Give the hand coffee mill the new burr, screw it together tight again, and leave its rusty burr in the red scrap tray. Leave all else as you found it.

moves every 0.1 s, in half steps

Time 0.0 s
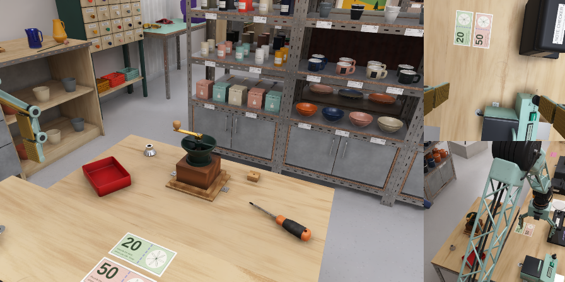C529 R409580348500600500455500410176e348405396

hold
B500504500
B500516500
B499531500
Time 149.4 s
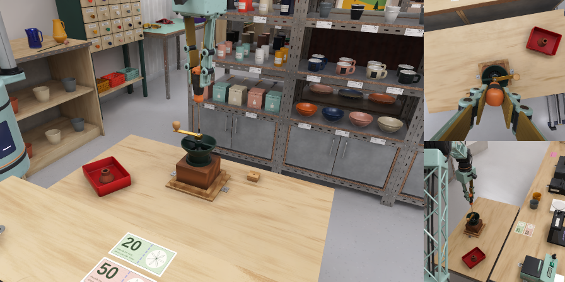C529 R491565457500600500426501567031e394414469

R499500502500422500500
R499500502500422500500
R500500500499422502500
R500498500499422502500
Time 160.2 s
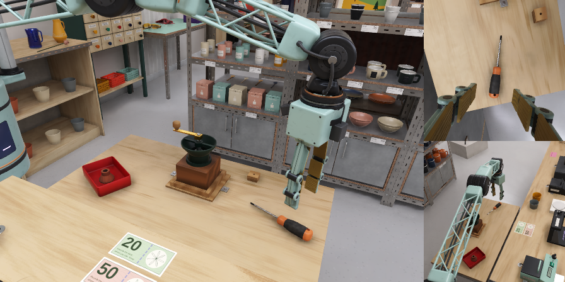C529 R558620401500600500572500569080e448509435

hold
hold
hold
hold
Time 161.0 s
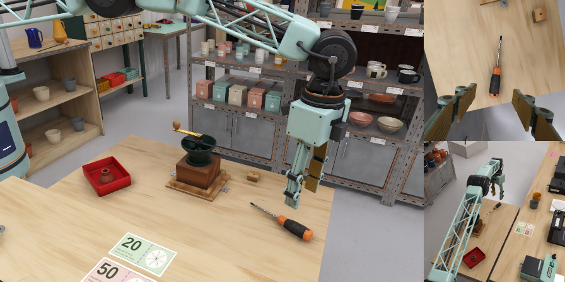C529 R558620401500600500572500569080e448509435

hold
hold
hold
hold
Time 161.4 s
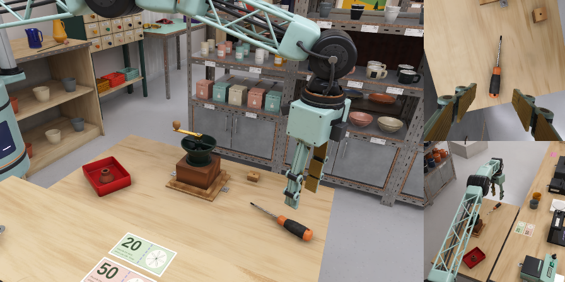C529 R558620401500600500572500569080e448509435

done
